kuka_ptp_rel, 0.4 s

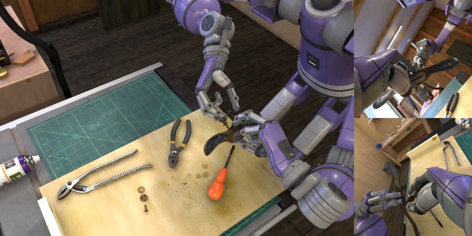R joints 124 36 -85 118 -123 44 -45, 510 104 1065, -6 92 -38, 95 -7 -31, 21, tips 15 29 124, 24 64 125, 6 65 126, -10 40 66. L joints 69 24 9 87 116 -94 -72, 522 164 1052, 26 -84 -49, 25 54 -80, 24, tips 14 -30 123, 23 -66 125, 5 -71 125, -10 -43 55. Torso joints 357. Camera 892 459 1618, -37 -55 -75, -84 55 1

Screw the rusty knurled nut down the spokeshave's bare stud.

R: PTP_REL {A1 0.53, A2 -0.31, A3 0.05, A4 -0.99, A5 2.81, A6 0.14, A7 -0.82}
R: GRIP(5.6)
R: SET_thumb({thumb_x 0.4, thumb_y 7.9, thumb_z 0.0})
R: SET_index({index_x 0.1, index_y -8.6, index_z 0.1})
R: SET_middle({middle_x 0.0, middle_y -10.3, middle_z 0.2})
L: GRIP(9.0)
